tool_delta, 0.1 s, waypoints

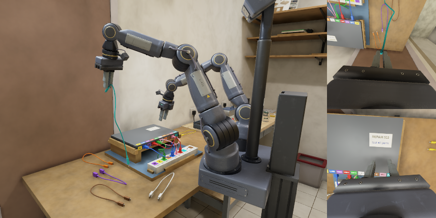R 3 337 1301, -21 97 15, 57 0 82, 36. L -245 93 918, -16 98 15, -66 0 -75, 9. Base. Camera 543, 0 21 98, 100 -2 0

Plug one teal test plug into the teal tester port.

R500500500500500500500 L425381453503464507491 B500500501
